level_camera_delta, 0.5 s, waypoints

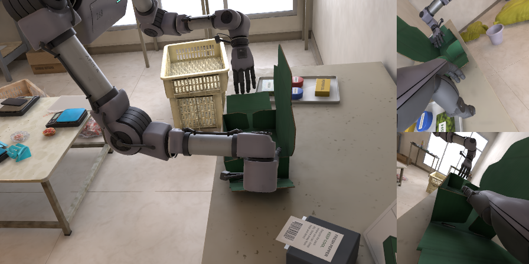R 65 700 828, -6 92 38, 26 -35 90, 27, tips 56 104 74, 30 141 100, 5 152 105, -20 145 97, -44 122 86. L 68 649 1280, 0 100 4, 4 -4 100, 69, tips 15 -5 124, 24 -88 125, 5 -89 125, -15 -89 122, -37 -89 109. Base. Camera 1512, -7 54 84, 99 13 0

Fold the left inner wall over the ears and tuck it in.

R497505501500500501501t503499500i501502497m500502497r500500500l500499500 L499513479493500500501t500500500i500500500m500500500r500500500l500501500 B500500500
